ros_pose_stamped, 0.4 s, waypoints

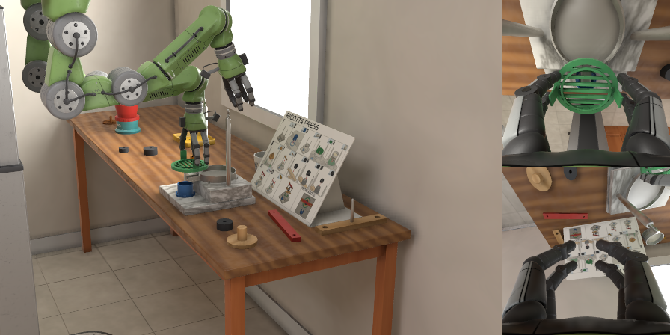R 563 -201 1134, 34 0 -94, 11 99 4, 29, tips 18 -23 146, 18 22 147, -18 22 146, -18 -23 147. L 498 35 915, 0 0 -100, 2 -100 0, 85, tips 18 54 150, 18 -46 150, -18 -63 148, -18 64 148. Base. Camera -258 -1965 1540, 41 86 -30, 90 -43 0
right_pose: {position: {x: 0.5634, y: -0.2012, z: 1.1342}, orientation: {x: 0.057, y: 0.983, z: 0.010, w: 0.172}}
right_gripper: {position: 0.0293}
right_thumb: {thumb_x: 0.0184, thumb_y: -0.0228, thumb_z: 0.1464}
right_index: {index_x: 0.0184, index_y: 0.0225, index_z: 0.1465}
right_middle: {middle_x: -0.0184, middle_y: 0.0224, middle_z: 0.1465}
right_ring: {ring_x: -0.0184, ring_y: -0.0228, ring_z: 0.1465}
left_pose: {position: {x: 0.4981, y: 0.0352, z: 0.9154}, orientation: {x: -1.000, y: -0.008, z: 0.001, w: 0.000}}
left_gripper: {position: 0.0848}
left_thumb: {thumb_x: 0.0183, thumb_y: 0.0545, thumb_z: 0.1496}
left_index: {index_x: 0.0184, index_y: -0.0463, index_z: 0.1503}
left_middle: {middle_x: -0.0184, middle_y: -0.0634, middle_z: 0.1479}
left_ring: {ring_x: -0.0184, ring_y: 0.0637, ring_z: 0.1478}
base: {forward: 0.0000, left: 0.0000, turn_left: 0.000}

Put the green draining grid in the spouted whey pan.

right_pose: {position: {x: 0.5642, y: -0.2015, z: 1.1337}, orientation: {x: 0.057, y: 0.983, z: 0.010, w: 0.172}}
right_gripper: {position: 0.0294}
right_thumb: {thumb_x: 0.0184, thumb_y: -0.0225, thumb_z: 0.1456}
right_index: {index_x: 0.0184, index_y: 0.0228, index_z: 0.1466}
right_middle: {middle_x: -0.0184, middle_y: 0.0227, middle_z: 0.1466}
right_ring: {ring_x: -0.0184, ring_y: -0.0231, ring_z: 0.1466}
left_pose: {position: {x: 0.5621, y: 0.0361, z: 0.9077}, orientation: {x: -1.000, y: -0.007, z: 0.000, w: 0.000}}
left_gripper: {position: 0.0846}
left_thumb: {thumb_x: 0.0183, thumb_y: 0.0547, thumb_z: 0.1490}
left_index: {index_x: 0.0184, index_y: -0.0461, index_z: 0.1497}
left_middle: {middle_x: -0.0184, middle_y: -0.0468, middle_z: 0.1504}
left_ring: {ring_x: -0.0184, ring_y: 0.0476, ring_z: 0.1503}
base: {forward: 0.0000, left: 0.0001, turn_left: 0.000}
